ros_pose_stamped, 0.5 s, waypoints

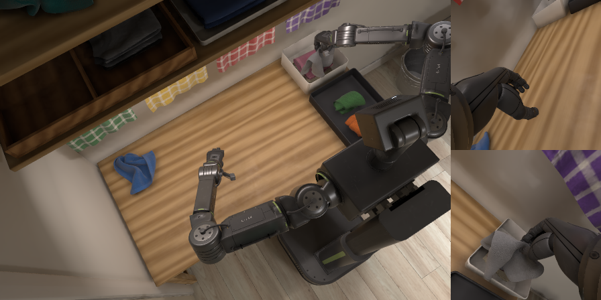R 585 -251 1040, 1 0 -100, 100 2 1, 0, tips 11 36 103, 18 48 106, 3 48 106, -11 41 102, -23 42 92. L 431 331 932, 6 -4 -100, -82 57 -7, 42, tips 12 -12 104, 18 -67 105, 3 -67 105, -10 -67 102, -23 -69 92. Base. Camera -59 452 2288, 36 -11 -93, -52 -85 -10
right_pose: {position: {x: 0.5853, y: -0.2510, z: 1.0402}, orientation: {x: 0.701, y: 0.713, z: 0.001, w: 0.003}}
right_gripper: {position: 0.0000}
right_thumb: {thumb_x: 0.0114, thumb_y: 0.0360, thumb_z: 0.1030}
right_index: {index_x: 0.0180, index_y: 0.0480, index_z: 0.1062}
right_middle: {middle_x: 0.0031, middle_y: 0.0478, middle_z: 0.1058}
right_ring: {ring_x: -0.0107, ring_y: 0.0410, ring_z: 0.1022}
right_little: {little_x: -0.0229, little_y: 0.0415, little_z: 0.0917}
left_pose: {position: {x: 0.4309, y: 0.3310, z: 0.9317}, orientation: {x: -0.461, y: 0.887, z: -0.031, w: 0.015}}
left_gripper: {position: 0.0423}
left_thumb: {thumb_x: 0.0123, thumb_y: -0.0120, thumb_z: 0.1044}
left_index: {index_x: 0.0178, index_y: -0.0668, index_z: 0.1055}
left_middle: {middle_x: 0.0034, middle_y: -0.0671, middle_z: 0.1051}
left_ring: {ring_x: -0.0104, ring_y: -0.0672, ring_z: 0.1023}
left_little: {little_x: -0.0230, little_y: -0.0690, little_z: 0.0916}
base: {forward: 0.0000, left: 0.0000, turn_left: 0.000}

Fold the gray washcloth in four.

right_pose: {position: {x: 0.5467, y: -0.1726, z: 1.0452}, orientation: {x: 0.692, y: 0.722, z: -0.001, w: 0.000}}
right_thumb: {thumb_x: 0.0168, thumb_y: 0.0631, thumb_z: 0.0875}
right_index: {index_x: 0.0163, index_y: 0.0268, index_z: 0.0962}
right_middle: {middle_x: 0.0044, middle_y: 0.0379, middle_z: 0.1004}
right_ring: {ring_x: -0.0104, ring_y: 0.0402, ring_z: 0.1026}
left_pose: {position: {x: 0.4310, y: 0.3313, z: 0.9315}, orientation: {x: -0.461, y: 0.887, z: -0.031, w: 0.015}}
left_thumb: {thumb_x: 0.0124, thumb_y: -0.0117, thumb_z: 0.1045}
left_index: {index_x: 0.0178, index_y: -0.0669, index_z: 0.1057}
left_middle: {middle_x: 0.0033, middle_y: -0.0672, middle_z: 0.1051}
left_ring: {ring_x: -0.0105, ring_y: -0.0677, ring_z: 0.1023}
left_little: {little_x: -0.0231, little_y: -0.0690, little_z: 0.0914}
